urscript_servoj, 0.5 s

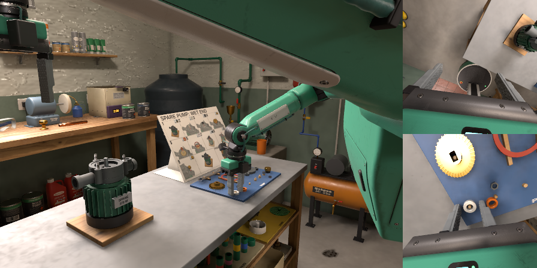R joints 78 78 -106 113 -105 65 -110, 445 -441 845, 0 0 -100, -51 -86 -1, 38. L joints 113 33 -98 80 -72 98 -133, 657 192 1225, 0 0 -100, 0 -100 0, 110. Torso joints 683. Base. Camera 228 518 1265, 33 -92 -21, -94 -34 -1
servoj([1.3549, 1.3568, -1.8576, 1.9795, -1.8316, 1.1302, -1.9235]) # right
rq_move(167) # right
servoj([1.9790, 0.5680, -1.7138, 1.3945, -1.2483, 1.7088, -2.3167]) # left
rq_move(0) # left
set_torso([0.683])
set_base([0.000, 0.000, 0.0000])

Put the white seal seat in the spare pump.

servoj([1.3598, 1.3609, -1.8524, 1.9826, -1.8228, 1.1394, -1.9285]) # right
rq_move(206) # right
set_base([0.000, 0.000, -0.0001])
